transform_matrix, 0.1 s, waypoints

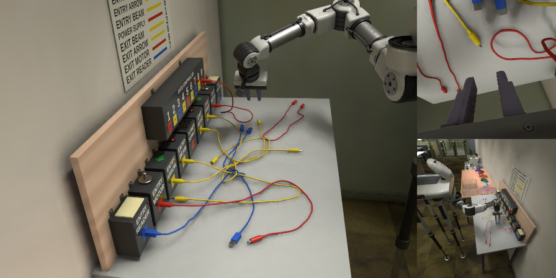R 687 -241 121, -3 -53 -85, 100 -5 0, 28. Base. Camera 516 1052 643, 24 -85 -47, -97 -23 -8
matrix: 0.045 0.999 -0.028 0.687 0.845 -0.053 -0.532 -0.241 -0.533 0.000 -0.846 0.121; gripper: 0.028
base: 0.000 0.000 0.000

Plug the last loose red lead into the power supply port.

matrix: 0.080 0.995 -0.053 0.640 0.842 -0.096 -0.531 -0.304 -0.533 -0.002 -0.846 0.121
base: 0.000 0.000 -0.001
